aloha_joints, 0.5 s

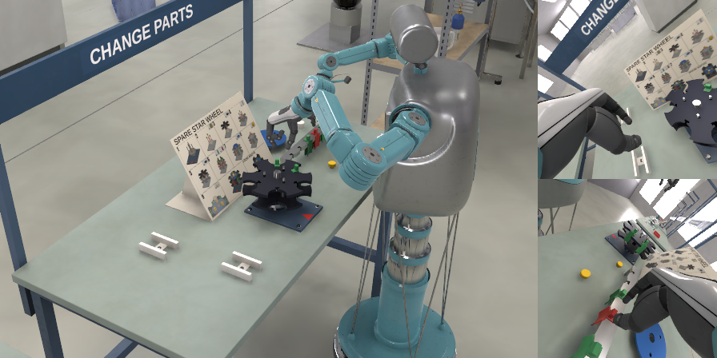R joints 70 72 -77 108 107 -55 -50, 410 -277 128, 0 0 -100, 26 96 0, 13, tips 15 27 125, 16 66 125, 6 44 74. L joints 118 77 -85 132 82 -85 55, 400 301 346, 1 0 -100, -100 0 -1, 14, tips 15 -27 124, 15 -67 125, 7 -44 74. Torso joints 371. Base. Camera -26 2002 1348, 22 -81 -54, -96 -27 1
[2.066, 1.347, -1.492, 2.306, 1.432, -1.489, 0.964, 0.14, 0.015, -0.027, 0.124, 0.015, -0.067, 0.125, 0.007, -0.044, 0.074, 1.218, 1.264, -1.348, 1.889, 1.874, -0.958, -0.867, 0.14, 0.015, 0.027, 0.125, 0.016, 0.066, 0.125, 0.006, 0.044, 0.074, 0.371, 0.000, 0.000, 0.000]

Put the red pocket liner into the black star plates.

[2.066, 1.342, -1.492, 2.307, 1.430, -1.494, 0.969, 0.14, 0.015, -0.026, 0.125, 0.015, -0.067, 0.126, 0.007, -0.044, 0.074, 1.183, 1.248, -1.358, 1.865, 1.867, -0.931, -0.902, 0.13, 0.015, 0.027, 0.125, 0.016, 0.066, 0.125, 0.006, 0.043, 0.074, 0.371, 0.000, 0.000, 0.000]
